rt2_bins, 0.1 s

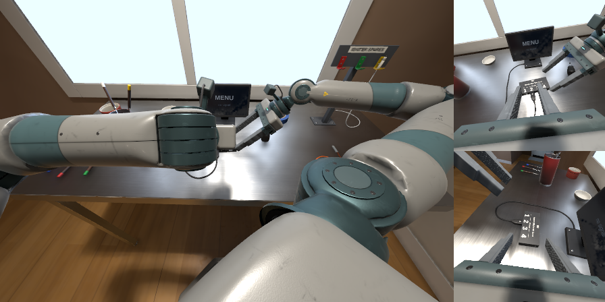R 402 -387 47, 47 55 -69, 77 -64 1, 88. L 395 -265 138, 55 -54 -63, -70 -71 0, 42. Camera 111 -59 432, 50 -47 -72, -69 -73 0

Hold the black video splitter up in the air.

0 131 132 123 128 128 128 80 128 128 128 128 128 128 172
